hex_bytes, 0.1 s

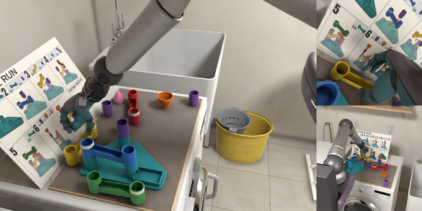R -245 564 693, 0 100 0, -95 0 31, 43, tips 15 17 124, 24 75 125, 6 76 125, -10 40 66, -21 40 59. Base. Camera 1505, -1 57 82, 100 2 0

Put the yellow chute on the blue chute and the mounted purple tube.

80C801880800800800A4C80180C8008008008008007F1800800800800800800800800800800
